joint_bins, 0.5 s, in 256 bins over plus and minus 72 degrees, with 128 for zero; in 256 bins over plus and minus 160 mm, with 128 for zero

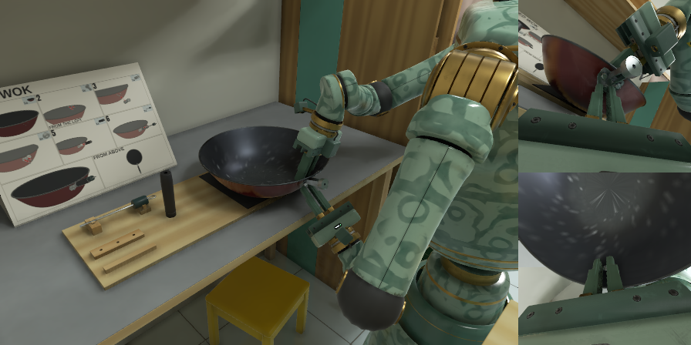R joints 63 -9 -75 99 86 -129 -35, 375 145 87, 25 18 -95, -10 -97 -21, 9. L joints 16 40 -79 98 29 102 -56, 355 149 60, 80 -21 56, -45 -83 34, 8. Torso joints 286. Base. Camera 24 830 537, 49 -71 -50, -82 -57 1

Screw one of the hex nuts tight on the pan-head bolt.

128 128 128 128 128 128 128 14 113 125 149 128 123 114 57 1 128 128 128 128
